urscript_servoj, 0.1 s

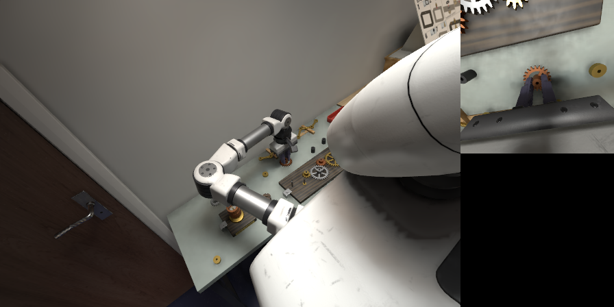R joints -26 99 94 111 83 84 99, 644 -226 20, -1 0 -100, 5 100 0, 17. Torso joints 507. Base. Camera 148 202 746, 68 -26 -68, -56 -79 -26
servoj([-0.4613, 1.7222, 1.6322, 1.9411, 1.4405, 1.4608, 1.7201])
rq_move(215)
set_torso([0.507])
set_base([0.000, 0.000, 0.0000])

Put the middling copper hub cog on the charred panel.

servoj([-0.4624, 1.7284, 1.6233, 1.9406, 1.4318, 1.4667, 1.7212])
rq_move(254)
